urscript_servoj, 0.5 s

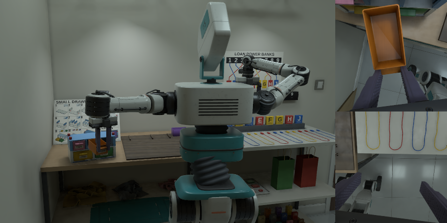R joints 129 57 -106 101 -66 103 -136, 420 -300 1138, 0 0 -100, 0 -100 0, 128. L joints 83 134 -84 135 -88 84 31, 168 504 968, 7 4 -100, 51 -86 0, 39. Torso joints 387. Base. Camera -1219 321 1416, 98 -9 -19, -9 -100 1
servoj([2.2500, 0.9917, -1.8508, 1.7687, -1.1548, 1.7890, -2.3705]) # right
rq_move(0) # right
servoj([1.4535, 2.3405, -1.4654, 2.3495, -1.5375, 1.4591, 0.5457]) # left
rq_move(178) # left
set_torso([0.387])
set_base([0.000, 0.000, 0.0000])

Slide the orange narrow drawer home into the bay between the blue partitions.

servoj([2.2554, 0.9873, -1.8478, 1.7607, -1.1499, 1.7971, -2.3721]) # right
servoj([1.4498, 2.3373, -1.4796, 2.3476, -1.5496, 1.4430, 0.5482]) # left
rq_move(197) # left
set_torso([0.383])
set_base([0.000, 0.000, -0.0002])
